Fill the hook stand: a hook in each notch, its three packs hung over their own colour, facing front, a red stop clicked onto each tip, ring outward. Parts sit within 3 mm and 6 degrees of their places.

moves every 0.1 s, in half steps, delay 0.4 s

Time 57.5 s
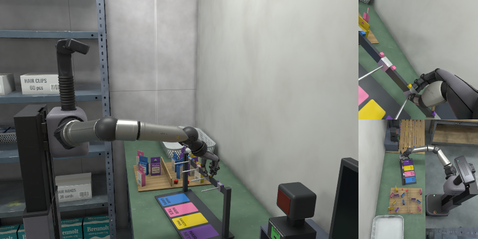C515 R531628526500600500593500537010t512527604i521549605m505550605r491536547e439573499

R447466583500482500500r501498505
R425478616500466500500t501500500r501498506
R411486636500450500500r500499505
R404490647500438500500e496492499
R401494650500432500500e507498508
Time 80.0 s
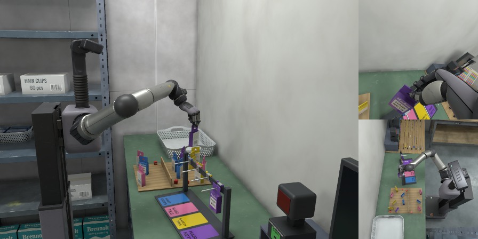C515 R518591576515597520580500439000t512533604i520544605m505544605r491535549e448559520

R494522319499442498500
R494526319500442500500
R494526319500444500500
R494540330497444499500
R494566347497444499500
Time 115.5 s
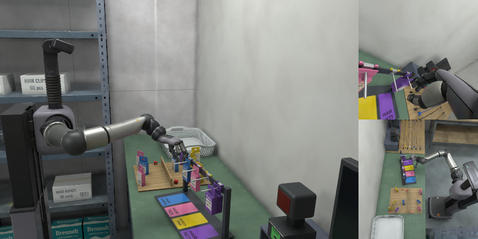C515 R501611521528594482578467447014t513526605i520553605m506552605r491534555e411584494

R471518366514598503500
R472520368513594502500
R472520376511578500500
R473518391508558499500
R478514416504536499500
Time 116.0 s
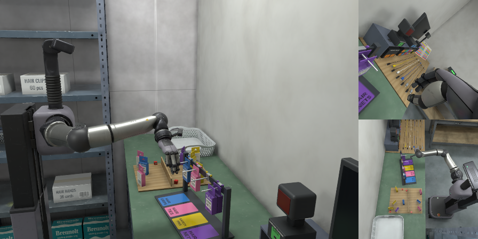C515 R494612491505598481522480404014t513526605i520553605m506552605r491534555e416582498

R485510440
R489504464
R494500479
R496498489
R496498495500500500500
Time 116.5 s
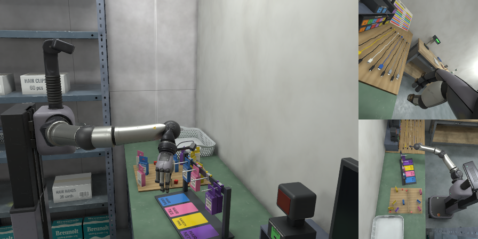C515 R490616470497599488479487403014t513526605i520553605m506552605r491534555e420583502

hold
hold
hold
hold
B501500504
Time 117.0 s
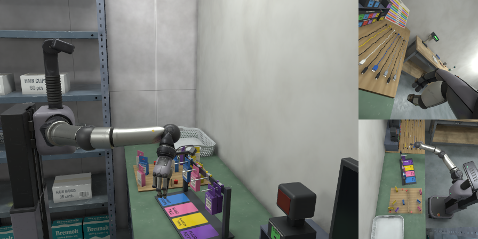C515 R489617465497599488476487404014t513526605i520553605m506552605r491534555e420583502

B501499511
B502499519
B503498528
B504498535
B505498543
B506498550
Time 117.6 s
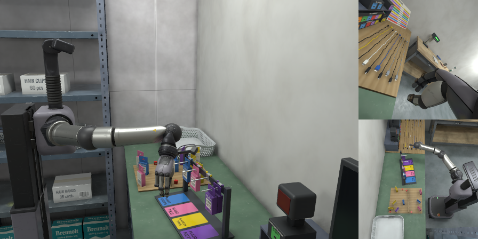C515 R492617469497599488479487403014t513526605i520553605m506552605r491534555e423583504

B507497556
B507496562
B508496567
B508496572
B509496576
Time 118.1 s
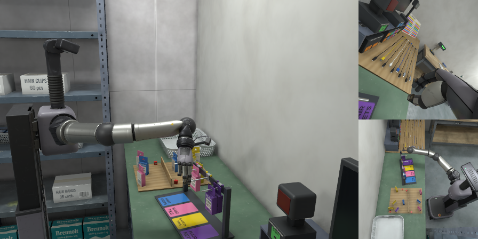C515 R512617495499599487495487401014t513526605i520553605m506552605r491534555e438583518

B509496580
B510496582
B510496584
B510495585
B509495585
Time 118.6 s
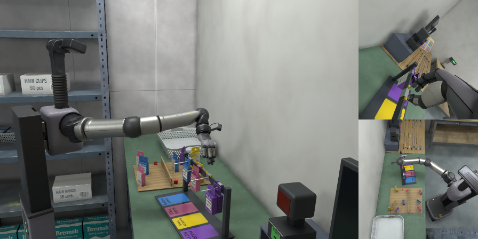C515 R533617537502599487519487403014t513526605i520553605m506552605r491534555e454583538

B510496584
B510496583
B509496580
B509496577
B509496574
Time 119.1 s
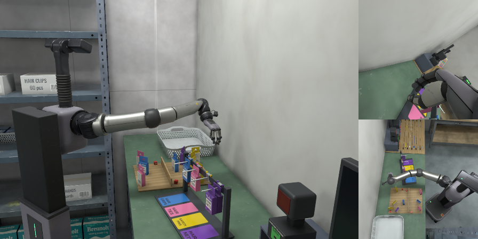C515 R545617603506599489551487415014t513526605i520553605m506552605r491534555e470583581

B508496570
B507497564
B507497558
B506497552
B505497545
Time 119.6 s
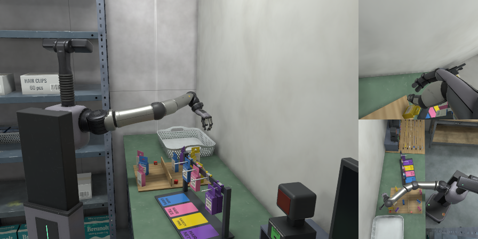C515 R538617654509599491571487431014t513526605i520553605m506552605r491534555e471583610

B504498538
B503498530
B503499523
B502499515
hold
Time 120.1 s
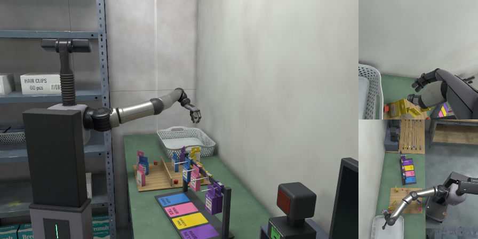C515 R524617690511599493583487446014t513526605i520553605m506552605r491534555e467583635

hold
hold
hold
hold
R500512483500506500500
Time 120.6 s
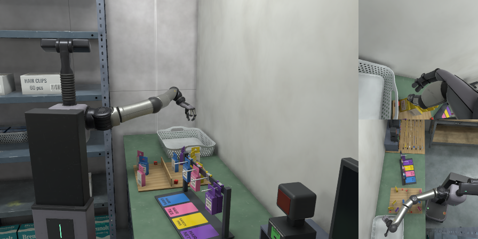C515 R518617700511599493586487451014t513526605i520553605m506552605r491534555e464583644

R507528459501516502500
R513554425504540505500
R520574395508564510500
R524588377512582510500
R523592370512588510500
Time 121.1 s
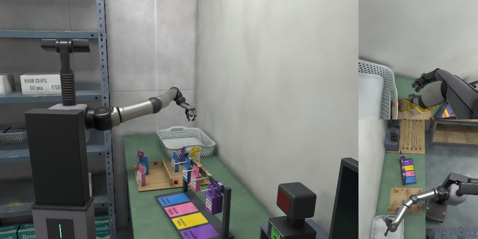C515 R518618699511599493585487450014t513526605i520553605m506552605r491534555e464583643

R521586380511580507500
R517576398508566505500
R510560428506544504500
R506544457
R501528480503510501500
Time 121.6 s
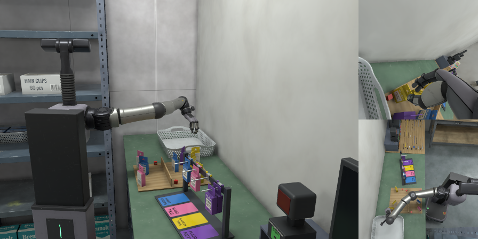C515 R523634678502600497554496416014t513526605i520553605m506552605r491534555e469588635

R499518492
hold
R497504499
hold
hold
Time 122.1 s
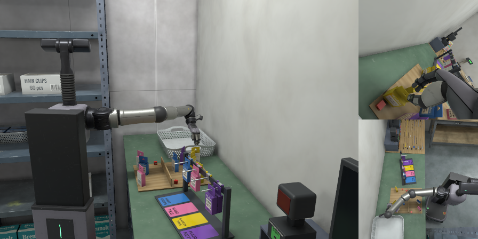C515 R525644667500600500532500405014t513526605i520553605m506552605r491534555e472592629

hold
R497512499
R497526497499500498500
R497530497
R497526499
hold
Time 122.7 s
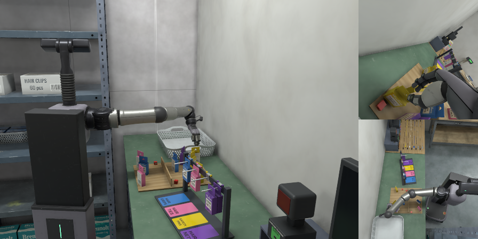C515 R525646667500600500532500405014t513526605i520553605m506552605r491534555e472593629

hold
hold
hold
Rt500506500i500496500m500496500
Ri500495500m500495500
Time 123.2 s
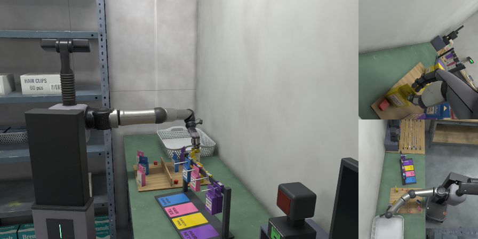C515 R525651667501600500532500405014t513526605i520553605m506552605r491534555e471594629

Rt500506500i500495500m500495500
Rt500506500i500494500m500495500
R497494499t500506500i500494500m500495500
R497476499t500503499i500497500m500499500
R496448499500498500500t500507497i499498498m499498498r500500499
R491404505500490500500t501509496i499498498m499497497r500500497
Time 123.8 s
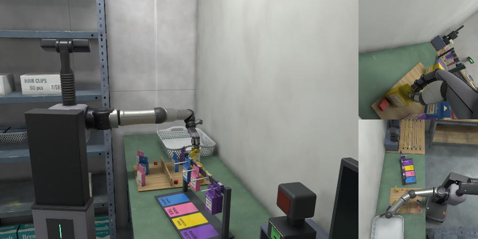C515 R525651666501600500532500405002t513532605i520547606m506547605r491534555e471594629

R486370509500480500500t501509497i499497499m499495498
R482364515500472500500i499495499
R478380516500468500500r500500498e502458482
R475396520498468501500r500500498e497450486
R470400523498466501500e494440489
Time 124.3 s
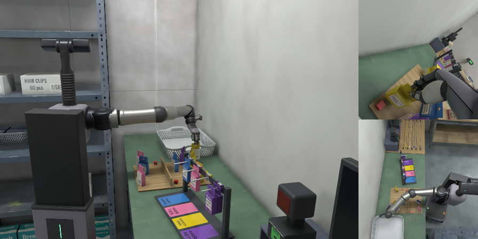C515 R524639667500600500536500407000t513535604i520546605m505546605r491534553e472590627

R458388536499458498500r500500498e489428493
R445376548499450498500e482420498
R442378551500452500500e478422504
R444394546500460500500r500501499e478436510
R457422535500474500500e479450514
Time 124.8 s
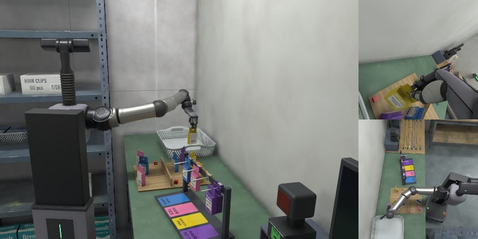C515 R520619671500600500554500416000t513534605i520545606m505545605r491534551e472583624

R469448526
R482468515
R488480509
R493488505
hold
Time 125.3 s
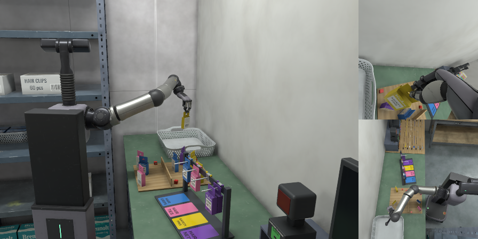C515 R510597681501600500576500435000t513534605i520545606m505545605r491535549e468568625

hold
hold
hold
B498499499
B493498496
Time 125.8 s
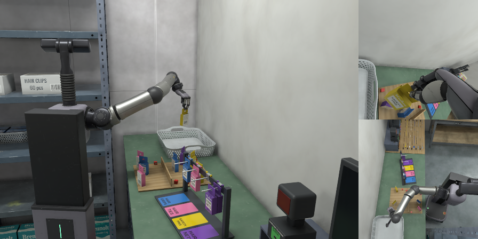C515 R508595682500600500576500435000t513534605i520545606m505545605r491535549e467566627

B486496493
B478494489
B470492485
R497496492 B463491481
B457489478
B452487474
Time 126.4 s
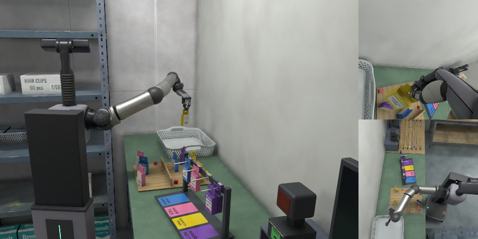C515 R511595677501600500575499434000t513534605i520545606m505545605r491535549e469566619

B447486472
B442485469
B438485467
B434484466
B431483465
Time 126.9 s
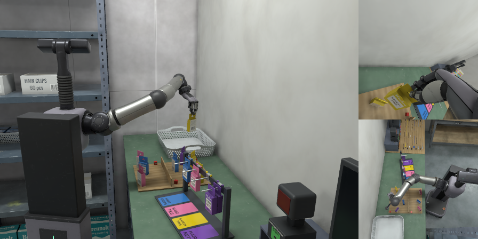C515 R521595642500600500570500428000t513534605i520545606m505545605r491535549e475566586

B430482463
B429483462
B429483463
B429483464
B431482464
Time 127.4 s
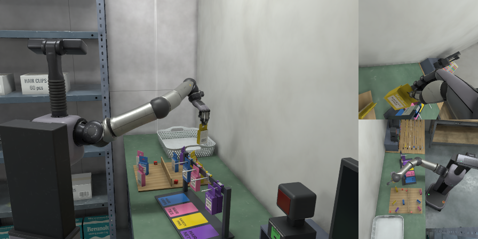C515 R531595593500600500561500421000t513534605i520545606m505545605r491535549e478566547

B433483465
B436484466
B440485468
B445486471
B450487474
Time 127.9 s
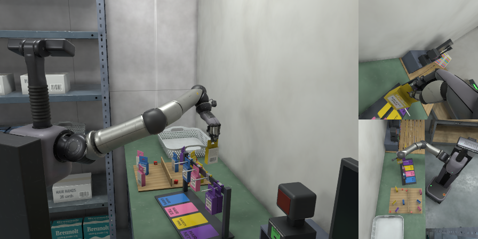C515 R535595525500600500549500413000t513534605i520545606m505545605r491535549e476566483

B455488476
B461490479
Rt500508497i499495498r500501499 B467492483
B474493487
B482495491
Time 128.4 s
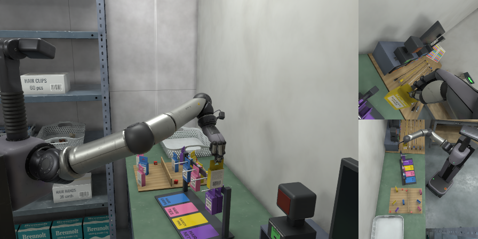C515 R532595480500600500540500408000t513534605i520545606m505545605r491535549e470566449

B490497494
hold
hold
hold
hold
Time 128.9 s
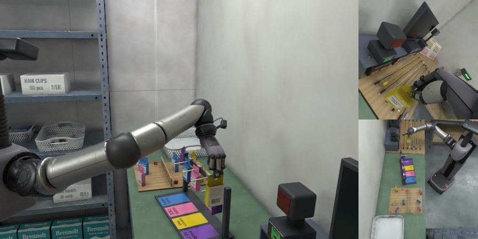C515 R528595453501600500534500406000t512534605i520544605m505545605r491536548e465566425

hold
hold
hold
hold
R490506520500496500500
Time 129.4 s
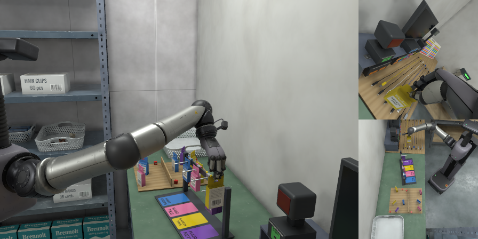C515 R529595453500600500534500406000t512534605i520544605m505545605r491536548e465566425

R481516543500486500500e498490507
R468530577500460500500
R456540603500434500500
R450546620500412500500
R447550625500400500500
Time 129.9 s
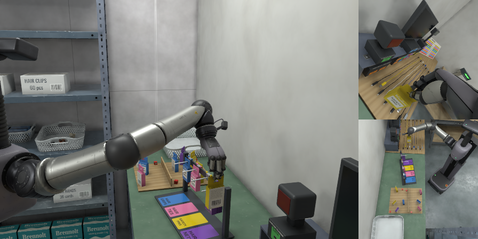C515 R528596454500600500534500406000t512534605i520544605m505545605r491536548e465566426

R446550628501394502500
R447552630501392502500e505516496
R447552630503390501500e508518504
R447552632503390501500e510518509
R451556630503390501500
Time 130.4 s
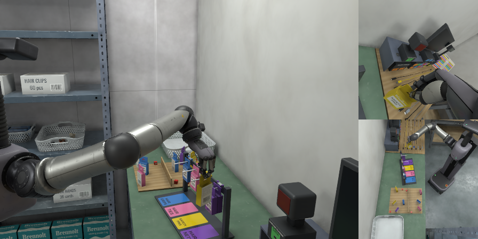C515 R520604475501600499575499434000t512534605i520544605m505545605r491536548e464566425

R456558626502394499500
R469564615502412499500
R482564598502436499500
R497556569502462499500
R505544543
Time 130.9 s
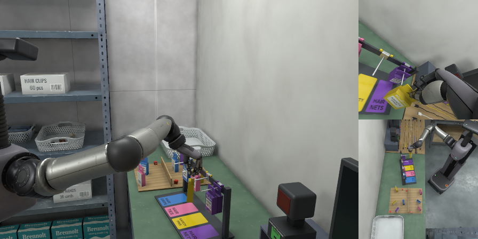C515 R511615501500600499600500503000t512534605i520544605m505545605r491536548e466568427

R510528522
R508516510
hold
R501502502
hold
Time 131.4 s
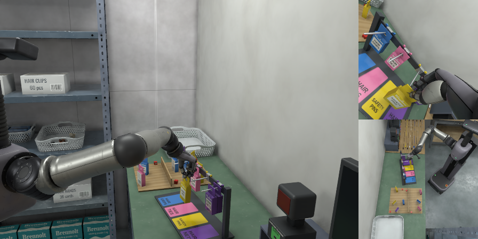C515 R508626516500600500593500538000t512534605i520544605m505545605r491536548e467569435

hold
R503500503501504496500
R508500505502508489500
R516500509
R521498512t502508498
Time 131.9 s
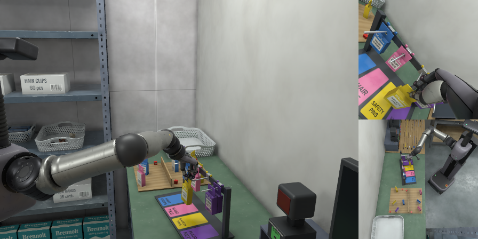C515 R510628518500600500592500539000t512534605i520544605m505545605r491536548e467569436

R533496516
R544496520
R549496523
R544498522
R534498518
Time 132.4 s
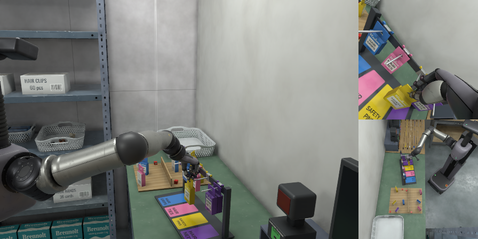C515 R513629519505600501593495535000t512534605i520544605m505545605r491536548e467569439

R523500511
hold
hold
hold
hold
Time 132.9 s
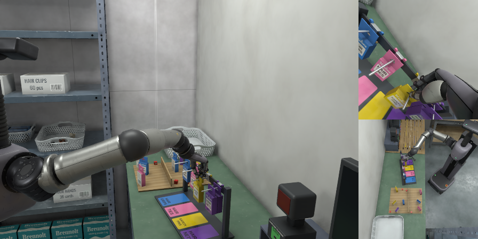C515 R522629523505600501593495535000t513534605i520544605m505545605r491536548e467569446

Rt501506498i499497499m500497499
R497496499501500496500t500502500i500499500m500499500e502506493
R496494495510498480500t500499500i500501500m500501500
R494492494517494460500t500498500i500502500m500502500
R494492494524494442500t500497500i500503500m500503500
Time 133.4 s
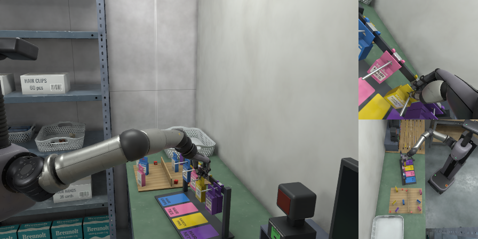C515 R523629523505600501593495535000t513534605i520544605m505545605r491536548e467570447

R495492498528494435500t500496500i500504500m500504500
R500492506523496447500t500494500i500506500m500506500r500499503
R509494512517496464500t500496499r500499504
R515496512r500499505
R519498510r500499504
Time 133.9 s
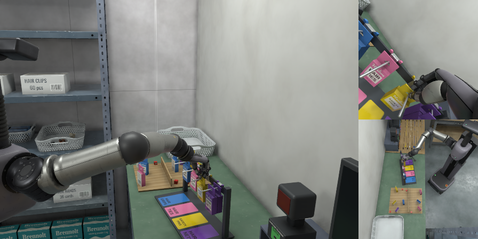C515 R524628522527596510589472535004t512531605i520547606m505547606r491536548e468571440

R515496507r500499503
R510498505
R505498502r500500501
R503498501r500500501
hold
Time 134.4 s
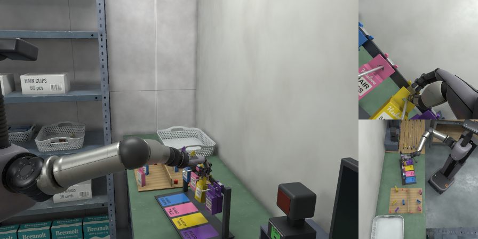C515 R527627525545587519581452534014t512526604i520552606m505553606r492534554e469573440

hold
R498498501
hold
hold
hold
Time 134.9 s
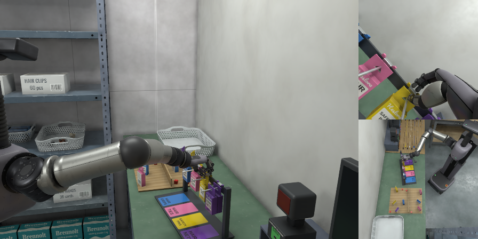C515 R528627525545587519581451534014t512526604i520552606m505553606r492534555e469573441

hold
hold
R496492499
R491486499
R481476505
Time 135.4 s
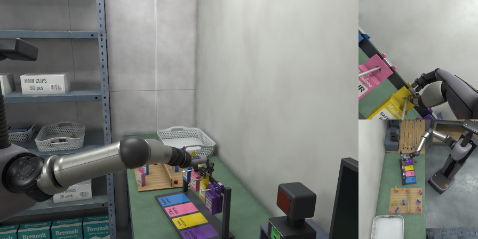C515 R528627525545587519581451534014t512526604i520552606m505553606r492534555e469573441

R466474517501498502500e497492499
R431478540498492507500e495484515
R397484563494488513500e491478529
R368490582490482519500
R354494591488478521500
R351496594487476522500
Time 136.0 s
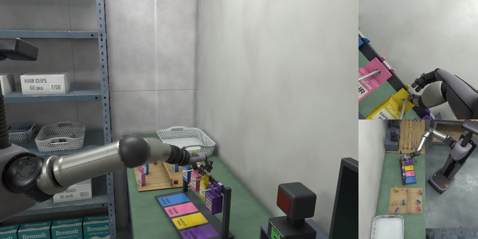C515 R525624526544588519581452534014t512526604i520552606m505553606r492534555e468571441

R354498591487476522500
R368496582488480519500
R387498569491484516500
R416498549493490511500
R442498534e486496533
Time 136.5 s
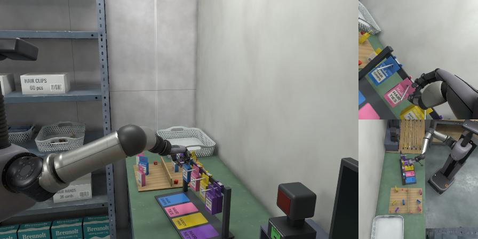C515 R502623541532593518581463546014t512526604i520552606m505553606r492534555e465566450

R463498520
R477498513
hold
hold
hold
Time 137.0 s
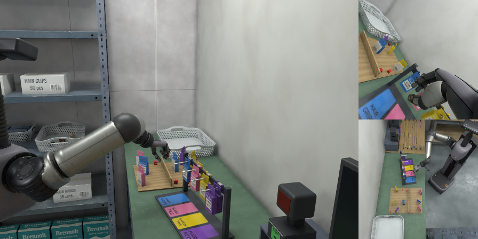C515 R481623554521597515579474556014t512526604i520552606m505553606r492534555e460562462

hold
hold
B507502500
B518505500
R498502505 B530509501
B541513501
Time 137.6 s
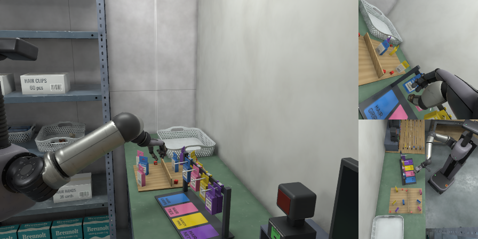C515 R478623556520597515579475556014t512526604i520552606m505553606r492534555e459562464

B551515501
B557517501
B561518502
B561519502
B559518501
